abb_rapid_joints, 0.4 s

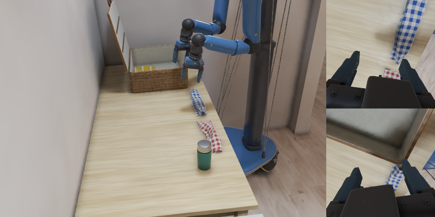R joints -41 2 111 -9 -103 101, 403 17 206, 23 -1 -97, -86 -46 -20, 82. L joints 11 -13 123 2 -99 -101, 386 267 190, 21 0 -98, -98 1 -21, 82. Torso joints 831. Base. Camera 637 1765 926, -5 -85 -52, -99 10 -6
T_ROB_R: MoveAbsJ [-40.9,2.3,110.6,-9.5,-102.9,100.7], vmax, fine, tool0;
T_ROB_R: g_MoveTo 82.3;
T_ROB_L: MoveAbsJ [11.2,-13.0,123.4,2.5,-98.7,-101.1], vmax, fine, tool0;
T_ROB_L: g_MoveTo 81.7;
Set_torso [830.8];
Set_base [0.0,0.0,0.0];

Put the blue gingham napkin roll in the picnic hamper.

T_ROB_R: MoveAbsJ [-47.5,5.1,103.9,-6.7,-103.2,124.3], vmax, fine, tool0;
T_ROB_L: MoveAbsJ [20.1,-13.3,119.3,2.5,-98.8,-109.8], vmax, fine, tool0;
Set_base [0.1,0.0,0.0];
